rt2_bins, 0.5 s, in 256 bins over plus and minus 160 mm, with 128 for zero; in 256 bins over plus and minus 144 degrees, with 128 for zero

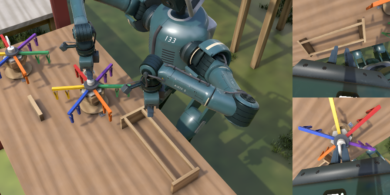R 425 -56 952, -1 0 -100, -52 -86 0, 6. L 343 242 972, 0 0 -100, -52 -85 0, 22. Base. Camera 809 874 1892, -39 -55 -74, -82 57 1

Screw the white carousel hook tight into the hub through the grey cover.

0 128 129 127 128 128 91 254 128 128 128 128 128 128 204 128 128 128
